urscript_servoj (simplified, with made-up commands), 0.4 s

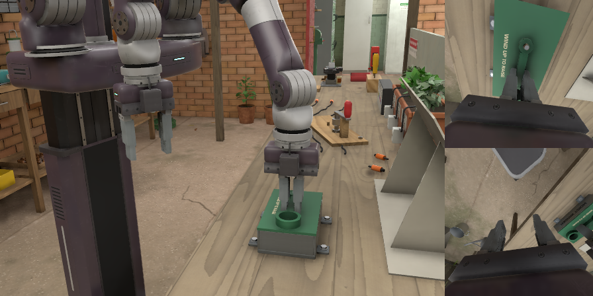R joints 1 15 40 124 3 1 22, 289 -191 189, -1 0 -100, 43 90 0, 57. L joints -28 74 13 56 1 37 -44, 507 -49 66, 0 -1 -100, 95 32 0, 13. Torso joints 843. Base. Camera 823 -708 416, -55 78 -30, 82 57 -4
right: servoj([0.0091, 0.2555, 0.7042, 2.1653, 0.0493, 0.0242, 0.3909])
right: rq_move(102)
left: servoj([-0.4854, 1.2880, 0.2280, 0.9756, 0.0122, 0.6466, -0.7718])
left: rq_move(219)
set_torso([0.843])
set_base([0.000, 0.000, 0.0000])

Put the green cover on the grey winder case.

right: servoj([0.0090, 0.2542, 0.7047, 2.1665, 0.0495, 0.0235, 0.3908])
left: servoj([-0.4837, 1.2899, 0.2266, 0.9732, 0.0120, 0.6507, -0.7730])
left: rq_move(167)
set_base([0.000, 0.000, -0.0001])
